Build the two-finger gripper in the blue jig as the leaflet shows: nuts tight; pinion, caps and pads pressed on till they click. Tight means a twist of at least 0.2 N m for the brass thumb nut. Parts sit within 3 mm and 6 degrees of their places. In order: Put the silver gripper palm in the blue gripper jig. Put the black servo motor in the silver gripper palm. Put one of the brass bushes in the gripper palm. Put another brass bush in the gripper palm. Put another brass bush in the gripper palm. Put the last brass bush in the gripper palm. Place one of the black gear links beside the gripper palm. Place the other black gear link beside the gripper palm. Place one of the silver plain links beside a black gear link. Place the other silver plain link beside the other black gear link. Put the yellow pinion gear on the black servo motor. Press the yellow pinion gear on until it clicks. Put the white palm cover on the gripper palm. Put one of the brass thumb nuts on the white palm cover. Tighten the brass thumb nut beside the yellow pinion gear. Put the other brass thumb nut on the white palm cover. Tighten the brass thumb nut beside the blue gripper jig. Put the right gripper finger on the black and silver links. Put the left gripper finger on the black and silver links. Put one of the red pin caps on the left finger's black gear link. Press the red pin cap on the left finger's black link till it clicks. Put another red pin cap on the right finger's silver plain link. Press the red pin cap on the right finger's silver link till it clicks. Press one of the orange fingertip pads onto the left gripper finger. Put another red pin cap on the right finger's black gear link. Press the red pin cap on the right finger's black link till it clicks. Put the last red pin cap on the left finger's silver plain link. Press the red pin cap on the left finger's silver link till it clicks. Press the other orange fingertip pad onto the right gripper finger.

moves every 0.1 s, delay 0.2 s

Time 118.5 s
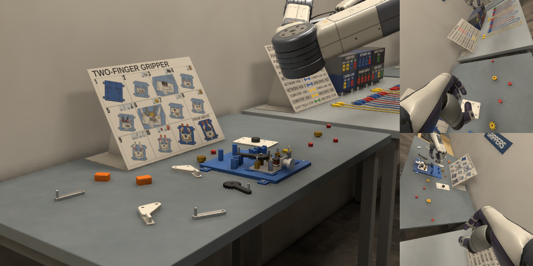C514 R633530735500600499403500476008t515530625i515564626m506544574r490540566l479539559e727503711 L570556637504600506503506400009t518470606i518436608m506456574r490460566l478461559e552530531

hold
hold
hold
hold
hold
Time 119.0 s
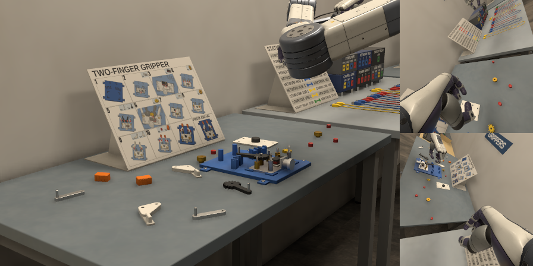C514 R633530737500600500403500474008t515530625i515564626m506544574r490540566l479539559e727503715 L571556638504600506505506400009t518470606i518436608m506456574r490460566l478461559e555530532

hold
hold
Lt500501500i500499499
L499500498500499500500t500503500i500497499
L498500494500496500500i500497500
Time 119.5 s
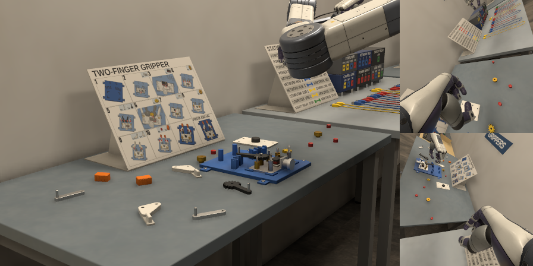C514 R633530738500600500403500474008t515530625i515564626m506544574r490540566l479539559e727503715 L571556638504600506505506400009t518470606i518436608m506456574r490460566l478461559e555530532

L493500485500490500500
L489500474500484500500t499500500
L484500463500477500500
L481500456500472501500
L479500453499470501500
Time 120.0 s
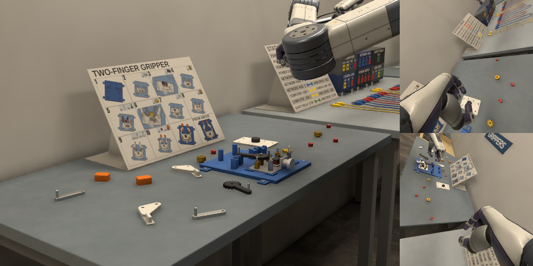C514 R633530738500600500403500474008t515530625i515564626m506544574r490540566l479539559e727503715 L569556635503600506513506401013t518473606i518433608m506456574r490460566l478461559e556530527

L480500453499469501500
L480501453499469500500
L479502452499469500500
L478506452499469500500
L478510452499469501500e517494470
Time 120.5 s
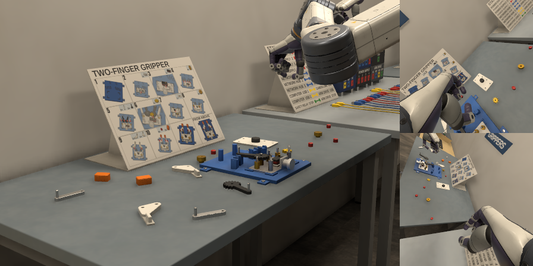C514 R633530738500600500403500474008t515530625i515564626m506544574r490540566l479539559e727503715 L559556611499600507561506421013t517473606i518433608m506456574r490460566l478461559e563529508

L479520452499469500500e519496473
L479527452499469500500e521500474
L479533453499469500500e520502478
L479534453498469500500
L479535452498469500500
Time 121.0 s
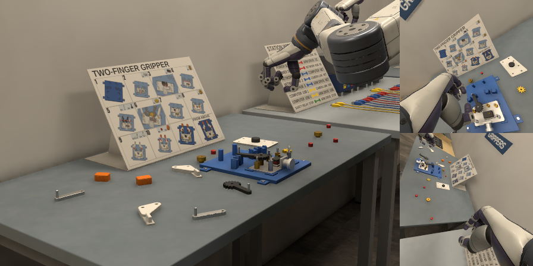C514 R633530737500600500403500474008t515530625i515564626m506544574r490540566l479539559e727503715 L549563588496600505592506462013t517473606i518433608m506456574r490460566l478461559e572528493

L478536452499469500500
L478536452499469500500
L478535452499469500500
L479534454499470500500
L480535455499471500500
